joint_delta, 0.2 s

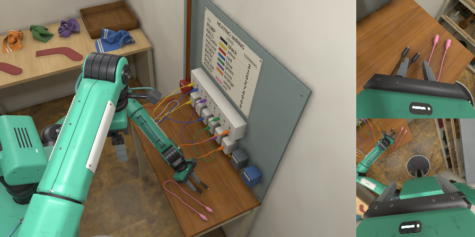R joints 160 13 -103 80 -24 107 -111, 347 6 1533, 0 0 -100, 0 -100 0, 110. L joints 68 56 -99 107 48 -34 32, 603 220 846, 49 -37 -79, -61 -79 -1, 38. Torso joints 690. Base. Camera 417 -467 2110, 10 66 -74, 99 -16 -1

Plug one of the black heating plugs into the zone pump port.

L519476466453579550396500 B500500500
